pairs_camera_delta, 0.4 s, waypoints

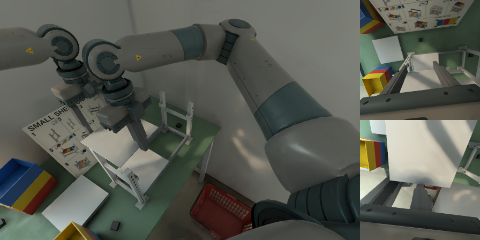R -109 78 467, 16 77 62, 52 -60 61, 0. L -277 8 538, 4 73 68, 51 -60 62, 81. Base. Head -26 45. Camera 700, 0 -71 -71

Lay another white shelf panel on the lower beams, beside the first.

R: position x=+55 y=-55 z=+58 rotation rx=+0.9 ry=+0.1 rz=+1.5 | L: position x=+70 y=-50 z=+56 rotation rx=-0.7 ry=+2.0 rz=-0.2 grip=-1 | base forward=+0 left=+0 turn_left=+0.0
